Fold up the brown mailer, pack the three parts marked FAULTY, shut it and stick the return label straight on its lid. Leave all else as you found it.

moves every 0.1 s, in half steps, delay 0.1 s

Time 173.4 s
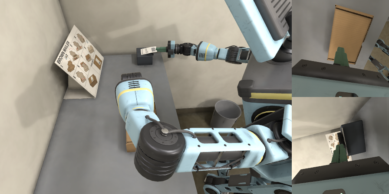C546 R518674537401509513509600499000e637656492 L488661379499599514600500508000e508591298

R502436486
R501426464
R500448435
R498480409
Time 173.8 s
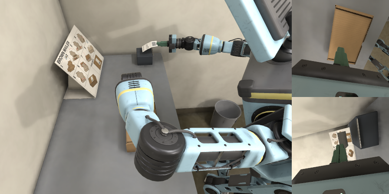C546 R518661529401509513509600499000e645647498 L488661379499599514600500508000e508591298

R494496398
R493494400502500501500
R493496397
R494496395
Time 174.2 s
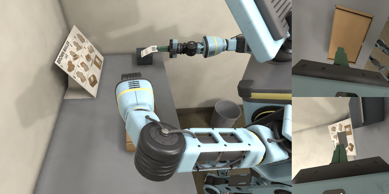C546 R517660507401509513508600499000e647642500 L488661379499599514600500508000e508591298

R493496397
R493496397
R491496396
R493496397
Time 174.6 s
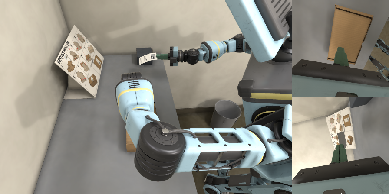C546 R515659484401509513509600499000e642643500 L488661379499599514600500508000e508591298

R493496397500498500500
R494498395
R494500395e451522477
R494502395e447524473
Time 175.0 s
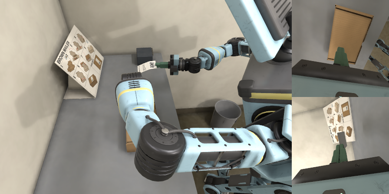C546 R514659461401509512509600499000e633647496 L488661379499599514600500508000e508591298

R495500397e445528466
R495504397e444532461
R495500397e442532454
R495502397e442534448
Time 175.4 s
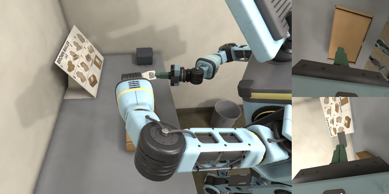C546 R513659441401509512509600499000e624652490 L488661379499599514600500508000e508591298

R495502397e442532441
R497504395e443532437
R497502395502498501500e446528431
R495502397e447526427
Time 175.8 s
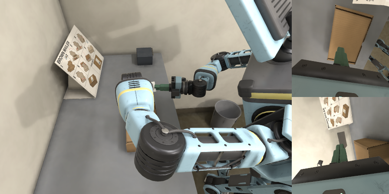C546 R512659415401509512509600499000e608661474 L488661379499599514600500508000e508591298

R495502397e449524421
R496506400e456522419
R493518415e468518429
R492532435e481516442
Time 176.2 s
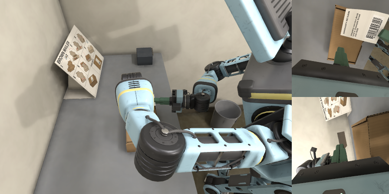C546 R511660396401509512508600499000e600665461 L488661379499599514600500508000e508591298

R492528460
R495516481
R498506493
R500502497
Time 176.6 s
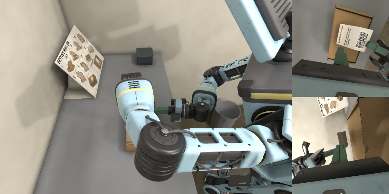C546 R509665388401509512509600499000e597667451 L488661379499599514600500508000e508591298

hold
hold
R499512502 L494516513496500499500
R497524500 L491532526490500499500
